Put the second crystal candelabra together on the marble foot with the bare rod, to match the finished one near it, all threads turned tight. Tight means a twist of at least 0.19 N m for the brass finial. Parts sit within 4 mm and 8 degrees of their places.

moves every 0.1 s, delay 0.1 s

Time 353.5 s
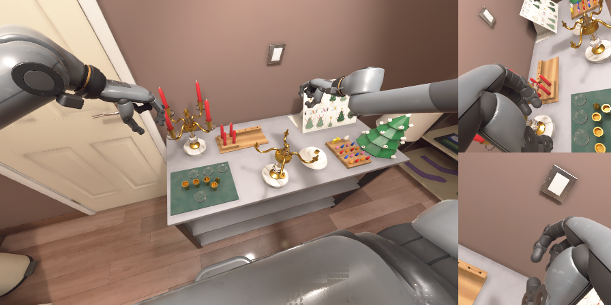C550 R582589392477595522479473594009t517529608i526565609m506544575r487540567e607514278 L444568330501600502430502428039t517481624i526425625m506425625r487460567e377545242 E484550

R499495500499498499500e491492504
R499497500499499499500e494495502
Re498498501
hold
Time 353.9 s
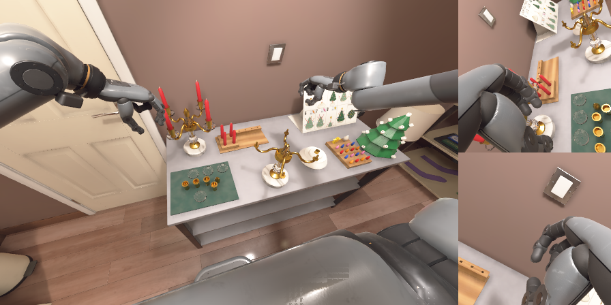C550 R582587392478595520477475594009t517529608i526565609m506544575r487540567e605511279 L444568330501600502430502428039t517481624i526425625m506425625r487460567e378545242 E484550

hold
hold
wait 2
R499499499501498499500
R498498497502496498500
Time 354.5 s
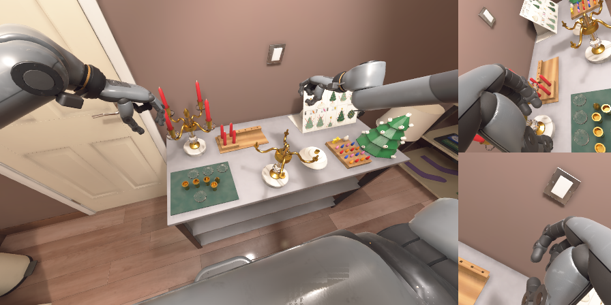C550 R582588392479595521475474593009t517529608i526565609m506544575r487540567e605511279 L444568330501600502430502428039t517481624i526425625m506425625r487460567e378545242 E484550

R497497496503494497500
R497497494503492495500
R496496492504489494500
R493496491505487493500
